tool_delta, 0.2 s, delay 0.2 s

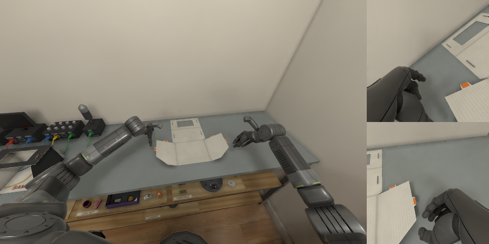R 297 546 455, -52 86 -2, 42 28 86, 18, tips 15 30 124, 21 62 125, 4 64 125, -12 64 122, -28 66 109. L -193 547 514, 5 100 5, 8 5 -100, 71, tips 15 12 123, 15 -105 124, 6 -44 74, -10 -40 66, -21 -39 59. Base. Camera 1466, 0 64 77, 100 0 0

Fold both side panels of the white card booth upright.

R494495503508521526499t500501501i500501500m500499500r500500500l500500500 L498485506500505502499t501499500i500500501m500500500r500500500l501500499
